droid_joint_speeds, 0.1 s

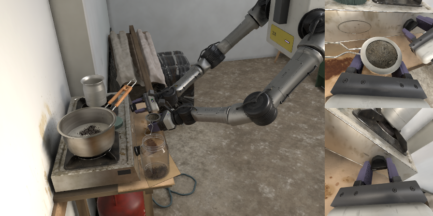R joints 49 3 -64 41 -47 -35 -123, 760 -69 63, 98 -1 -22, 15 -69 71, 38. L joints 49 21 -78 67 -17 -24 -98, 689 70 45, 85 -36 -39, -39 -92 0, 64. Torso joints 381. Base. Camera 781 1258 823, -10 -86 -51, -99 14 -5

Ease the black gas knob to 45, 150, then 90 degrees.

[-0.09, -0.06, 0.30, -0.02, -0.21, 0.08, 1.07, 0.69, 0.00, 0.00, 0.00, 0.00, 0.00, 0.00, 0.00, 0.40, 0.000, 0.000, 0.000, 0.00]
